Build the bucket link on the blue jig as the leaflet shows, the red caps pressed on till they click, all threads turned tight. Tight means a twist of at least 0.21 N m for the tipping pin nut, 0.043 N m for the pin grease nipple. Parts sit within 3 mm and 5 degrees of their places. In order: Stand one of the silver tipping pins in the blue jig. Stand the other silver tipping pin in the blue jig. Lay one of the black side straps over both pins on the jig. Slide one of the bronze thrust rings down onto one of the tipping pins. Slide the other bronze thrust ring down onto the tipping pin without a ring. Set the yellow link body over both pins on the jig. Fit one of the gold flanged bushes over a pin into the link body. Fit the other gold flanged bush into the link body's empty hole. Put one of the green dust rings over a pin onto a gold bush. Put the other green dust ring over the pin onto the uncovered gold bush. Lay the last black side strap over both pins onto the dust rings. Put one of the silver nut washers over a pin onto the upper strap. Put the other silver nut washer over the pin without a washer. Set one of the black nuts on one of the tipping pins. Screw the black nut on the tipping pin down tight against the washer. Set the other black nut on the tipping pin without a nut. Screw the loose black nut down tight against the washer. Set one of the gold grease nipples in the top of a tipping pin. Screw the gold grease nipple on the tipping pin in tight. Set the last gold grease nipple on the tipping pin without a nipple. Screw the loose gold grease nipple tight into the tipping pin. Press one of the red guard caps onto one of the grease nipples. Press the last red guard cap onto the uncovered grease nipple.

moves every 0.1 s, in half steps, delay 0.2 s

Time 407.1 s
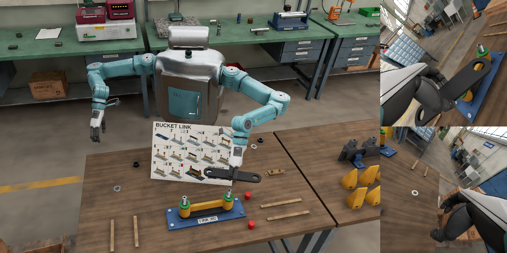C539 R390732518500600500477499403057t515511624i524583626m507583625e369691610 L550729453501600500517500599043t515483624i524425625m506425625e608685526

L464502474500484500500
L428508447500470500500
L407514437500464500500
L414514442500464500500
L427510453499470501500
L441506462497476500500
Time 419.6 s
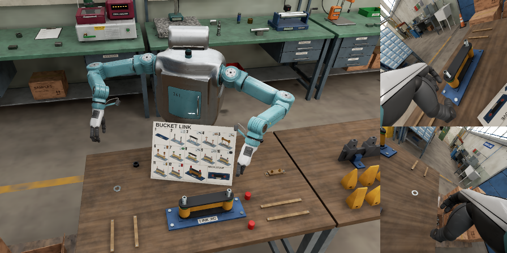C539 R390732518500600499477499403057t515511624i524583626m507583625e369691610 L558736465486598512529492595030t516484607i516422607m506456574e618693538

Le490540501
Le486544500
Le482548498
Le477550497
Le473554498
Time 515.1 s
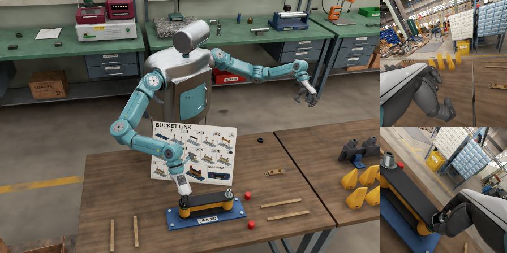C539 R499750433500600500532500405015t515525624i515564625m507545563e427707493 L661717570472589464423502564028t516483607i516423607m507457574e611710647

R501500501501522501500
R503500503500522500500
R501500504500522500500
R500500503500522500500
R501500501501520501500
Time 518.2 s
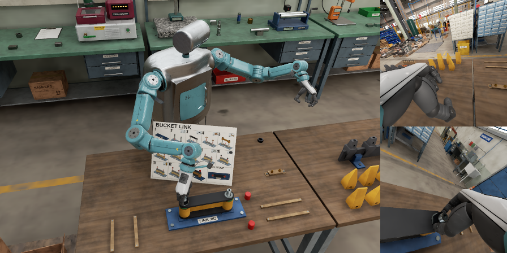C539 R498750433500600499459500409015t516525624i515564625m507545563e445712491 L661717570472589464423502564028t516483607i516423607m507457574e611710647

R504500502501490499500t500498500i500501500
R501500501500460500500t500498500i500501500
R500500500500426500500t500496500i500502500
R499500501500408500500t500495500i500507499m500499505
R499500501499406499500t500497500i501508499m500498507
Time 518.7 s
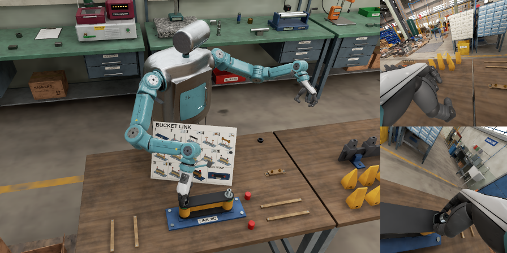C539 R499750433499600501478500402019t515523624i515568626m507545563e438710492 L662717570472589464423502564028t516483607i516423607m507457574e611710647

R500498500500404497500m500498508
R500498500501404499500i500502500m499500506
R499498499501406499500i500499500m499501504
R499500499501410499500m500501503
R500498497500410497500
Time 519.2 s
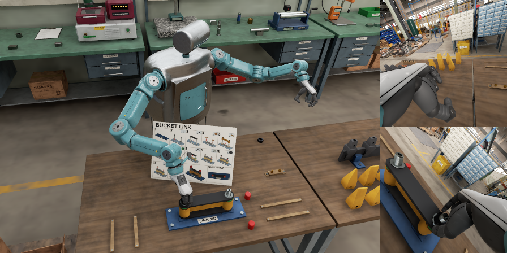C539 R499750434499600500559501420026t515519624i515576625m506543572e425705494 L661717570472589464423502564028t516483607i516423607m507457574e611710647

R500500497499410499500t500501500
R501502499500408500500
R503500500500408500500t500506500i500495500m500500499
R503498503500434500500t500503500i500498500m499500500
R500498503500472500500t500504500i500497500
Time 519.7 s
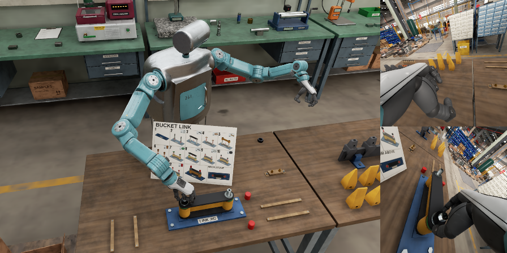C539 R499750433500600500599501488025t515520624i515575625m507544574e437705490 L661717570472589464423502564028t516483607i516423607m507457574e611710647

Rt500499500i500497500m500500501
hold
R501502499500502500500t500498500
Ri500497500
R500500500500502500500
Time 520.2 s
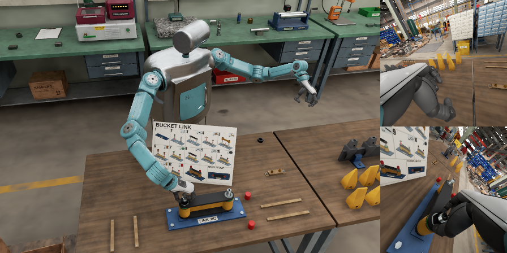C539 R499750433500600500600500509020t515522624i515570625m506544574e440704489 L661717570472589464423502564028t516483607i516423607m507457574e611710647

Ri500497500
Ri500497500
hold
Ri500497500
Ri500497500
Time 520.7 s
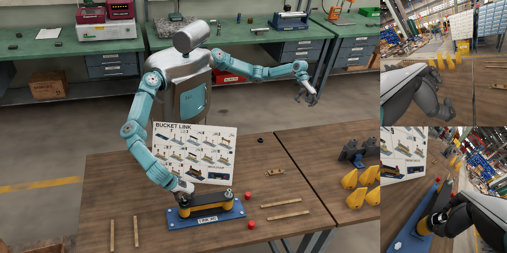C539 R499750433500600500600500508019t515521624i516566625m506544574e440704489 L662717570472589464423502564028t516483607i516423607m507457574e611710647

R500500500500508500500t500503500i500499500
R500500500500518500500t501510499i501492498m500500498
R497500500500522500500t501517496i502486495m500500497
R499500499500522500500t502519495i503483494m500500497
R500500500500522500500t502519495i502481494m500500497
R500500500500524500500m500500497e472494505
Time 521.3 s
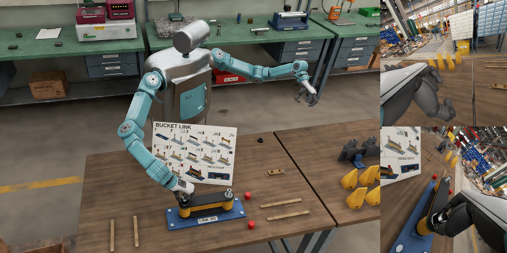C539 R499750433500600500600500494015t515524624i516564625m506544572e436705490 L661717570472589464423502564028t516483607i516423607m507457574e611710647

R500500500500524500500m500500497
R500500500500522500500i503482494m500500497
R500500500500522500500
R500500500500524500500t503519495m500500497
R499500501500524500500
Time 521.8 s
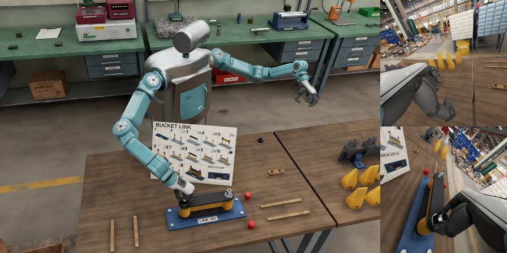C539 R499750433500600500596500473015t514524624i515564625m507544568e430704491 L662717570472589464423502564028t516483607i516423607m507457574e611710647

R499500501500522500500m500500497
R500500500500522500500
R500500500500522500500
R500500500500524500500m500501498
R499500501500524500500
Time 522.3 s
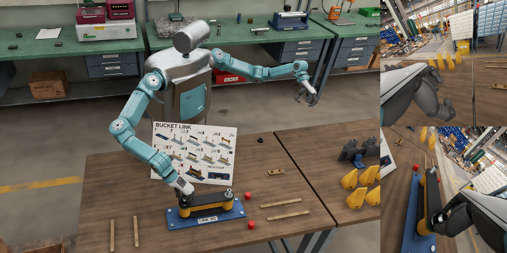C539 R499750433500600500589500454015t514524624i515564625m507544564e426704493 L661717570472589464423502564028t516483607i516423607m507457574e611710647

R499500501500522500500
R500500500500522500500
R500500500500524500500
R499500501500524500500
R499500501500522500500
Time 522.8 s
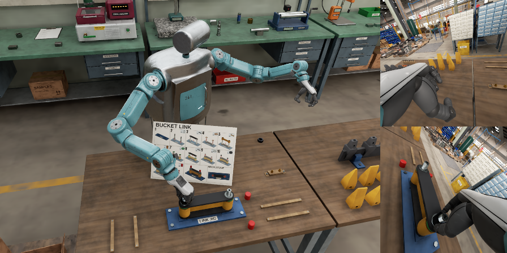C539 R499750433500600500577500436015t513524624i515564625m507545562e424703493 L661717570472589464423502564028t516483607i516423607m507457574e611710647

R500500500500522500500
R500500500500524500500
R500500503501524501500
R500500503501522501500
R501500501500522500500t506519495
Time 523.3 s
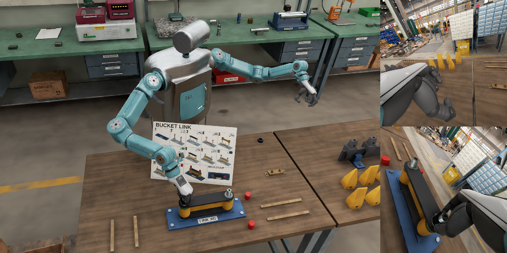C539 R499750433500600500562500422015t513525624i515564625m507545562e424704493 L661717570472589464423502564028t516483607i516423607m507457574e611710647

R499500501500524500500
R499500501500524500500
R500500503499524501500
R500500503500522503500
R501500501501518501500
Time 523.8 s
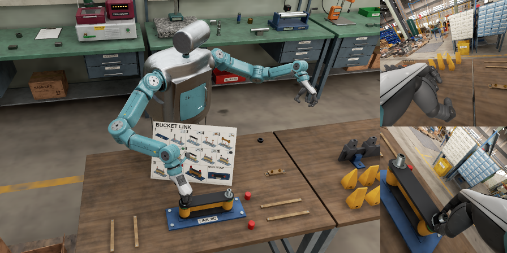C539 R499750433500600500545500411015t513525624i515564625m507545562e425705493 L662717570472589464423502564028t516483607i516423607m507457574e611710647

R501500501500512500500
R500500503500508500500t508519495i503483494
R500500503500508500500
R501500501501508501500
R501500501501508501500
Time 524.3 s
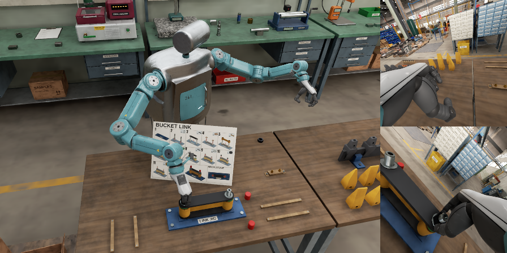C539 R499750433500600500534500406015t513525624i516564625m507545562e427706493 L661717570472589464423502564028t516483607i516423607m507457574e611710647

R503500503501508499500
R503500503500508500500
R503500503500508500500
R503500503500508500500
R503500503501508499500
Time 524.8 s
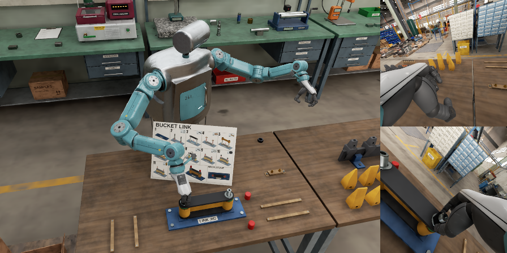C539 R499750433500600500528500404015t513525624i516564625m507545562e428707493 L661717570472589464423502564028t516483607i516423607m507457574e611710647

R503500503501508501500
R503500503501514501500t509518495
R503500503500520500500
R503500503501522499500
R503500503500522500500
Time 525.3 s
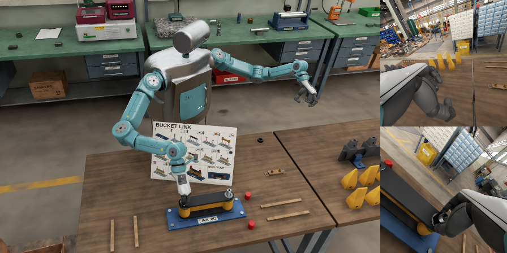C539 R499750433500600500517500401015t513525624i516564625m507545562e430708493 L661717570472589464423502564028t516483607i516423607m507457574e611710647

R503500503501524501500
R503500503501524501500
R503500503500524500500t510518495
R503500503500524500500e520500495
R504500502501524499500
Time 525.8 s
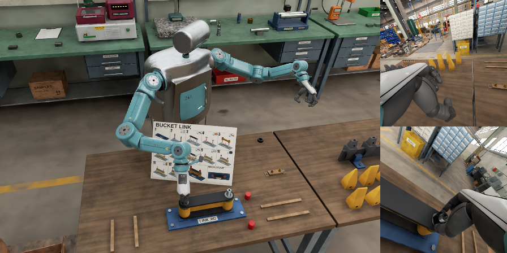C539 R499750433500600500497500400015t513525624i517565625m507545562e434709492 L661717570472589464423502564028t516483607i516423607m507457574e611710647

R504500502503522500500
R503500503501518501500
R503500503500512500500
R503500503500510500500
R503500503500510500500
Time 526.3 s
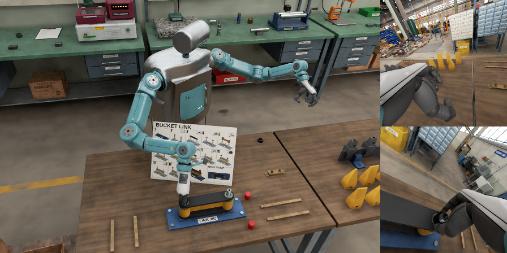C539 R499750433500600500480500402015t513525624i517565625m507545562e438710491 L661717570472589464423502564028t516483607i516423607m507457574e611710647

R504500502501508501500t511518495i501482494
R504500502503508500500
hold
hold
R503500503500502500500t509515497i502486496
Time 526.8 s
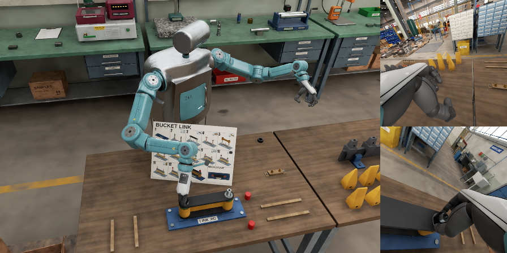C539 R499750433500600500474500403015t514525624i515565625m507545562e440710491 L661717570472589464423502564028t516483607i516423607m507457574e611710647

Rt503506499i500494499
Rt500499500i500501500
hold
Rt500498500i500501500
Rt500498500i500501500
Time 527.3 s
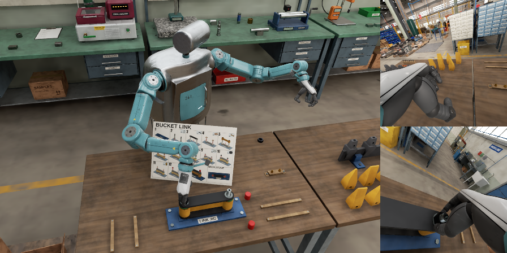C539 R499750433500600500474500404018t514524624i515568626m507545562e441710491 L662717570472589464423502564028t516483607i516423607m507457574e611710647

Rt500495500i500505500m500500501
Ri500507499m500499505
Rt501497500m500499506
Ri500503500m500500506
Rm500500506
Rm500500505
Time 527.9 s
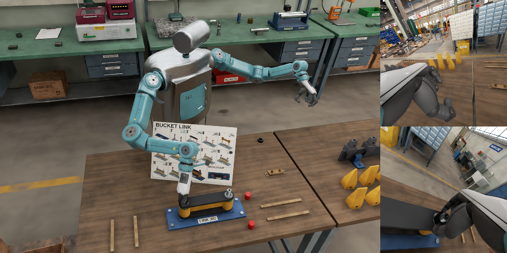C539 R499750433500600500473500404026t514519624i515575625m507544568e441710491 L661717570472589464423502564028t516483607i516423607m507457574e611710647

Rm500499504
R500498500
hold
hold
hold
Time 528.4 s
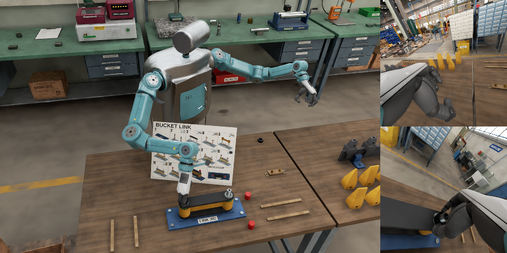C539 R499750433500600500473500404026t515519624i515575625m507543574e441710491 L662717570472589464423502564028t516483607i516423607m507457574e611710647

R496502498500498500500i500499500
R496502498500490500500
R497502497500460500500
R499500499500428500500
R499498501500412500500
R500498500500408497500
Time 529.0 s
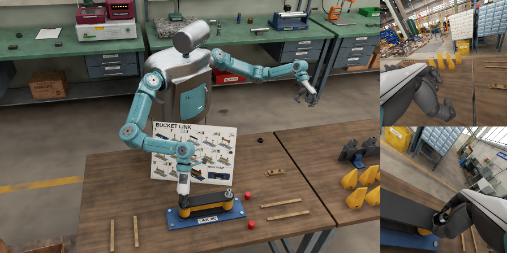C539 R499750433499600500500500400025t515519624i515574625m507543574e434709492 L662717570472589464423502564028t516483607i516423607m507457574e611710647

R500500500500408497500
R500500500501408499500t500502500i500498500
R500498500500408500500i500497500
R500496497500414497500t501508500i501492499m500500498
R500498497500446497500t500503500i500496500m500500501
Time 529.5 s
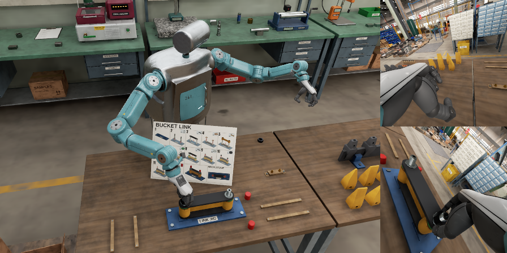C539 R498750433499600500574501433023t515520624i515573625m507543574e424704493 L661717570472589464423502564028t516483607i516423607m507457574e611710647

Rt500503500i500496500
Rt500503500i500497500
Ri500496500
R500502500500502500500t500500501i500498500
Rt500505499i500494499m500501499
Rt501513497i502487496m500500497
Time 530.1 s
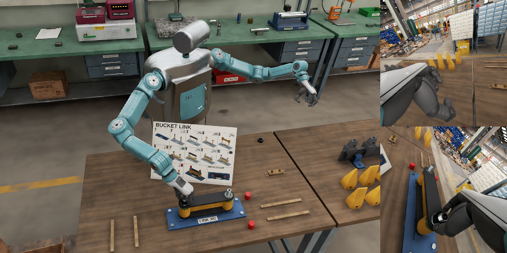C539 R499750433500600500588500452016t515524624i515567625m507543575e425704493 L661717570472589464423502564028t516483607i516423607m507457574e611710647

R500500500t502519494i503482494
Rm500500497
Rt501519494i502481494m500500497
Rt501519495m500500497
R500498500500504500500m500500497
R500498500500512500500m500500497
R500500500500516500500
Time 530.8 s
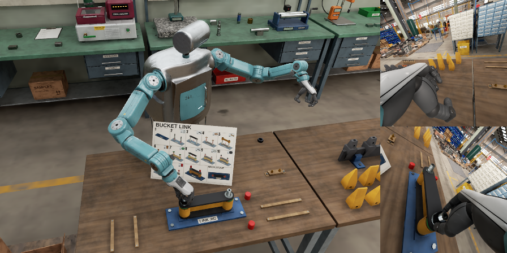C539 R499750433500600500587500451013t515526624i515565625m507543569e425704493 L662717570472589464423502564028t516483607i516423607m507457574e611710647

R500500500500520500500m500500497
R499500499500522500500
R499500499500524500500t505520494i503482494m500500497e493490501
R499500499500524500500
R499498499500524500500
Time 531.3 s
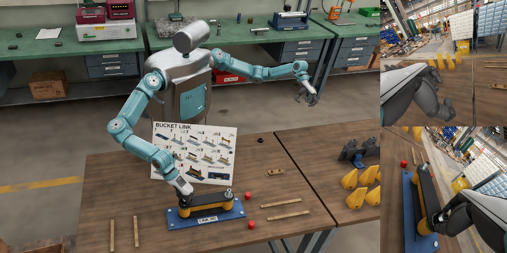C539 R499750433500600500578500438014t512526624i515564625m507544565e424703493 L662717570472589464423502564028t516483607i516423607m507457574e611710647

R499498499500520500500t508520495m500501499
R499500499499516501500
R499500499499510501500
R499500499500508500500t511520494
R497500500500510500500
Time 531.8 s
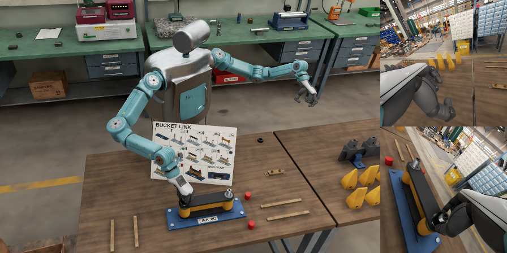C539 R499750433500600500567500425014t510526624i516564625m507544563e424703493 L662717570472589464423502564028t516483607i516423607m507457574e611710647

R497500500500510500500
R500500500500510500500
R500500500500500500500t512520494i502483494
hold
hold
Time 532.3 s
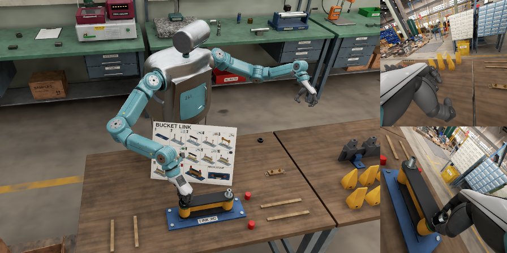C539 R499750433500600500562499421014t510526624i516565625m507544563e423703494 L662717570472589464423502564028t516483607i516423607m507457574e611710647

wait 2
Rt511517496i501485496
Rt505507499i500494499
Rt500499500i500501500
Rt500499500
R500500500t500499500i500501500
Rt500498500i500502500
Rt500496500i500504500m500500501
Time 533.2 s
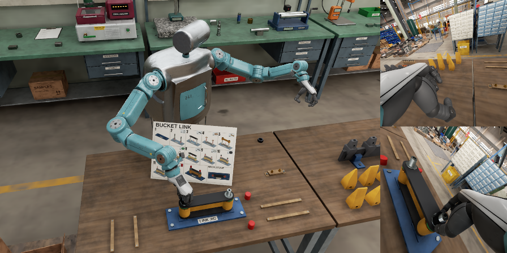C539 R499750433500600500563500423018t511523624i517567625m507544563e423703494 L662717570472589464423502564028t516483607i516423607m507457574e611710647

Rt502494500i499507500m500499505
Rt503496500m500498507
Rt503498500m499499507
Rt502500500m499500506
hold
Rm500501503
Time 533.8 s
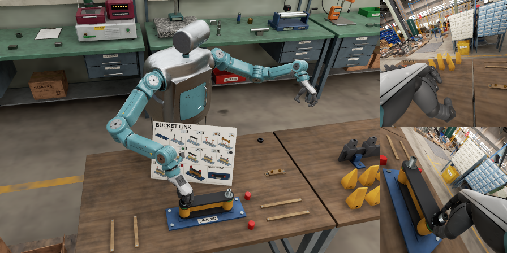C539 R499750433500600500563500422025t514518624i516574625m506543570e423703494 L661717570472589464423502564028t516483607i516423607m507457574e611710647

hold
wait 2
R500500500500498500500
R499498501501490501500t501502501i499497500
R499500501501462501500t501503500i500497499
R499500499500438500500t501508499i500492499m500500498
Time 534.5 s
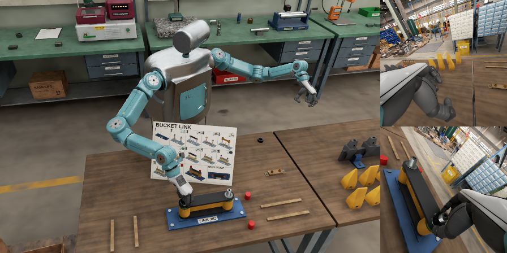C539 R499750433500600500565500424025t514519624i515574626m506544574e423703493 L662717570472589464423502564028t516483607i516423607m507457574e611710647

R500498497499452499500t500504500i500496500m500500501
R501498499t500504500m500500501
Rt500498501i500497501
R499502501500502500500t500498500i500496500
Ri500495500
